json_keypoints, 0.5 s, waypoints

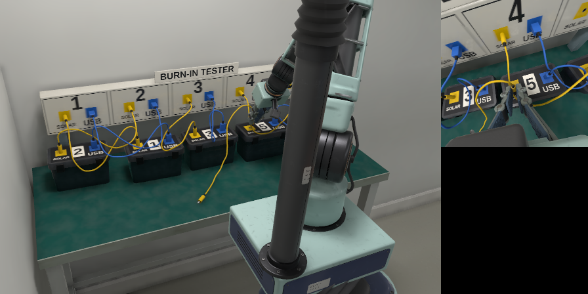R 559 -136 160, 56 0 -83, 0 -100 0, 10. Camera -530 473 795, 78 -35 -52, -39 -92 4
{"arm": {"points": [492.0, -136.0, 259.8, 558.9, -120.4, 160.3, 559.0, -150.9, 160.3]}}

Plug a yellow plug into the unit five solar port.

{"arm": {"points": [503.3, -132.5, 258.4, 570.6, -122.2, 159.1, 570.7, -142.2, 159.1]}}
